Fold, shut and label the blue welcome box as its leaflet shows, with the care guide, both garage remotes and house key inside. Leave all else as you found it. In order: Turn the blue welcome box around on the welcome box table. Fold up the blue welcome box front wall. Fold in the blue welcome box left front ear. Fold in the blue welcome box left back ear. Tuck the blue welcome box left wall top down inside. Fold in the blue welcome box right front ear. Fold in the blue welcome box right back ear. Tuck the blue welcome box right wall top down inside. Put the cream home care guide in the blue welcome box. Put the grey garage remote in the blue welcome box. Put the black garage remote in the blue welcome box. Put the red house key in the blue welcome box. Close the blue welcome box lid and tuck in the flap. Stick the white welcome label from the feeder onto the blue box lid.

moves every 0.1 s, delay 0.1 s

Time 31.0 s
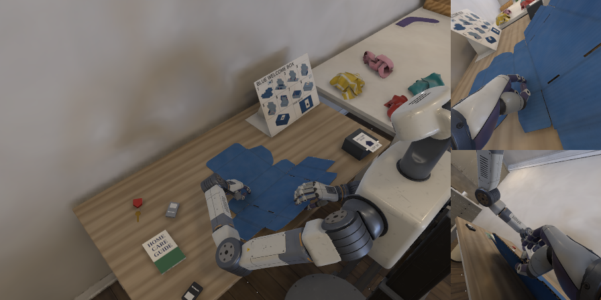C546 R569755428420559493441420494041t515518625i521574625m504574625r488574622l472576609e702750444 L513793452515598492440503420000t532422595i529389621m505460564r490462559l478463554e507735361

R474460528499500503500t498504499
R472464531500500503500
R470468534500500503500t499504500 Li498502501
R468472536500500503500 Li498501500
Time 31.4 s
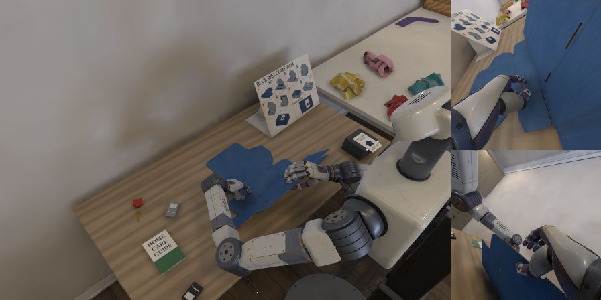C546 R557740440418556492444417495040t514519624i521574625m504574625r488574622l472576609e689752460 L513793452516598492440503420000t532422595i529389621m505460564r490462559l478463554e507735361

R470479533500500503500
R475486527
R485493516 Li498504501
Li498505502
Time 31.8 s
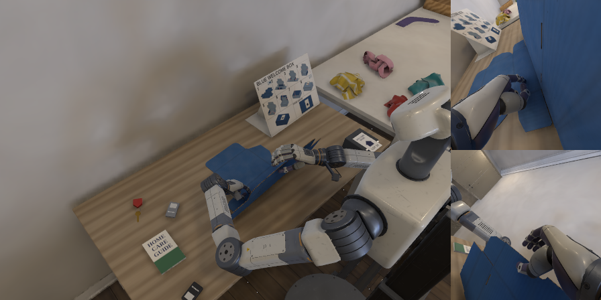C546 R547733451416554492446416495038t515521625i521574625m504574625r488574622l472576609e679749471 L513793452515598492440503420000t532422595i529388620m505460564r490462559l478463554e507735361

R499500501 Li498506502
Li498506502
Rt500502499 Li498507502
hold
Rt500501499 Li498507503
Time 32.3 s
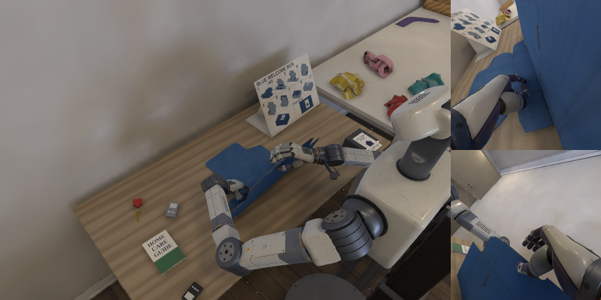C546 R547733451416554492446416495038t515521624i521574625m504574625r488574622l472576609e678749471 L513793452515598492440503420000t532422595i528389620m505460564r490462559l478463554e507735361

R499501501
R498501501t499501500
Rt499501500 Li498508503
hold
R499501501
Rt499500500 Li499508503
R507505493
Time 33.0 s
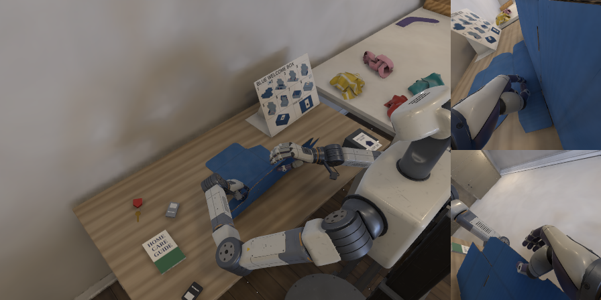C546 R547733451416554492446416495038t515521624i521574625m504574625r488574622l472576609e678749471 L513793452515598492440503420000t532422595i528389621m505460564r490462559l478463554e507735361

R521511478500500499500
R531519467500500498500
R533525464500500497500
R530531466500500497500t499500501 Li498508502
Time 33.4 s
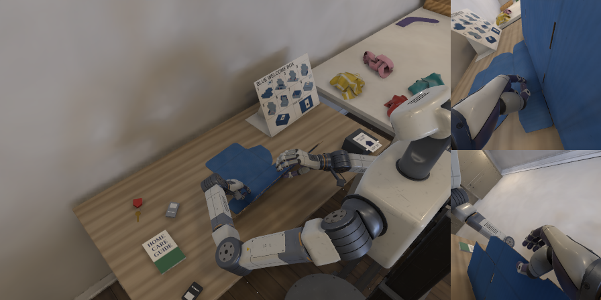C546 R556739441417555492445417495038t515521624i521574625m504574625r488574622l472576609e690752459 L513793453515598492440503420000t532422595i529389621m505460564r490462559l478463554e507735361

R527535469500500497500
R525539471500500497500
R523543475500500497500t499500500
R519543479500500497500t500500499 L494496494498500503500i498508503
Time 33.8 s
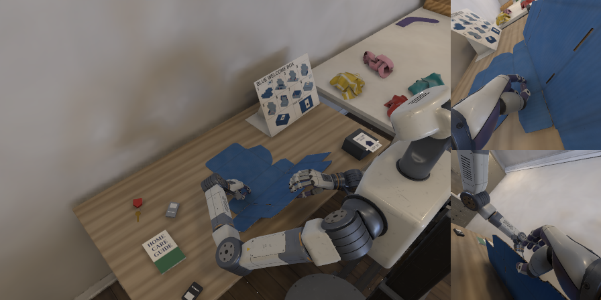C546 R568753429419559493442419495039t514520625i521574625m504574625r488574622l472576609e703750443 L514793453515598492440503420000t532422595i529390621m505460564r490462559l478463554e507735361

R514540484500499497500 L485479488500500504500i498509503
R509535488t501500500 L476464484502500505500i499506502
R508534490500500498500 L470457482503500505500i501496499
R507532492500500498500 L463463480502499505500i502493498
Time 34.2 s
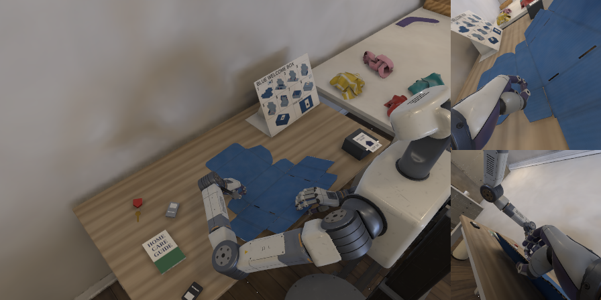C546 R574770422421561492439421495039t515520624i521574625m504574625r488574622l472576609e707749436 L506783448510599494441501420000t532422595i527398624m505460564r490462559l478463554e502730353

R506529494500500498500 L456474479502498505500i502493498e487480481
R503527496500500498500 L451485480502497504500e490483484
R502525498 L447491480503496504500
R501523498501500499500 L452494481502497503500
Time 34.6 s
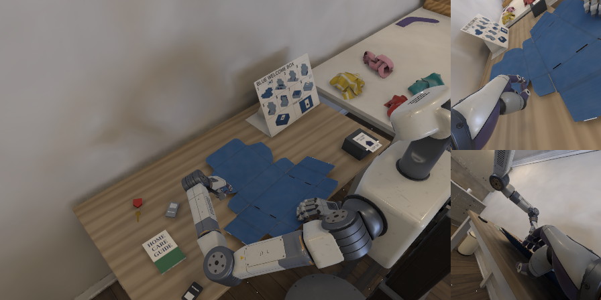C546 R576782420423563493437422495039t515520625i521574625m504574625r488574622l472576609e706750434 L487773439504600498443500418000t532422595i529390622m505460564r490462559l478463554e498723346

R501521498501500499500 L461495484502498503500
R505519495500500499500 L474496490501498502500
R512515489 L488499496
R517506483500500499500
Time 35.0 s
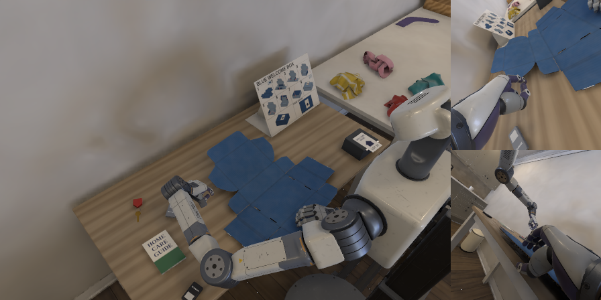C546 R577791418423564493436423494039t515520625i521574625m504574625r488574622l472576609e706750431 L473771434500600500446500416000t532422595i529390622m505460564r490462559l478463554e497721345

R518493481
R515480489
R508470506500499499500
R504470526500500498500 L500500500
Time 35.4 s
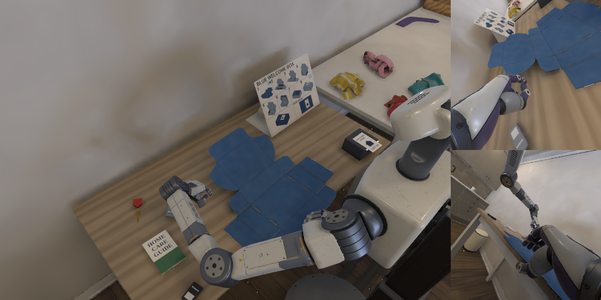C546 R584786413424565493436424494039t515520625i521574625m504574625r488574622l472576609e713745429 L473771434500600500446500416000t532422595i529390622m505460564r490462559l478463554e497721345

R503479543500502498500
R503491551500508499500
R501499553500515500500
R499504550500519501500
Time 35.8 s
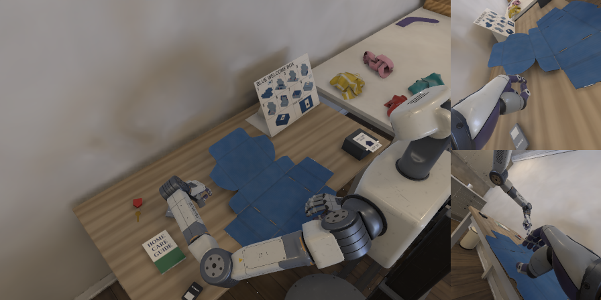C546 R585779431425566498434425499039t515520625i521574625m504574625r488574622l472576609e716742433 L473771434500600500446500416000t532422595i529390622m505460564r490462559l478463554e497721345

R499506549501521501500
R499506549501521501500
R499507549500521501500
R499505538500517501500
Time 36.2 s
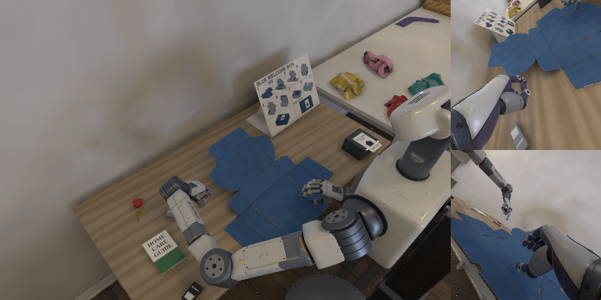C546 R585781452427565520437424517039t515520625i521574625m504574625r488574622l472576609e711747418 L472771434500600500446500416000t532422595i529390622m505460564r490462559l478463554e497721345

R499503519
hold
hold
hold
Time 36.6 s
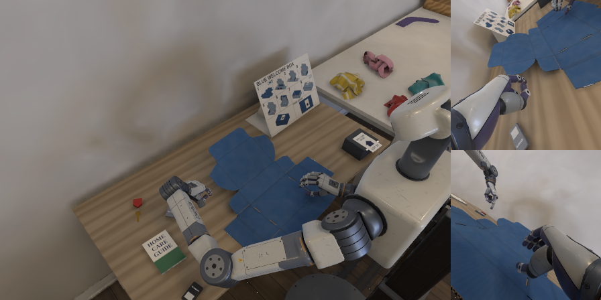C546 R585781460429565528440424524039t515520625i521574625m504574625r488574622l472576609e708749414 L472771434500600500446500416000t532422595i529390622m505460564r490462559l478463554e497721345

hold
hold
R501500499
hold
hold
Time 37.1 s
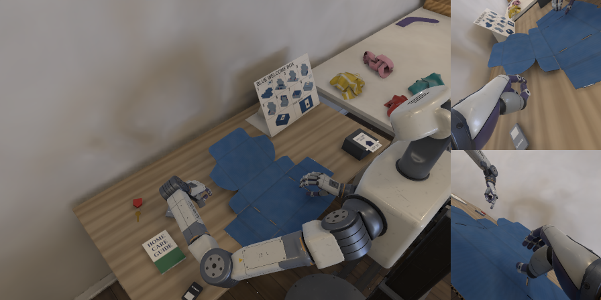C546 R585782460429565528440424524039t515520625i521574625m504574625r488574622l472576609e708749414 L473771434500600500446500416000t532422595i529390622m505460564r490462559l478463554e497721345

hold
Li494488494
Li495487494
Li497488494
Li500490494
Li501493495
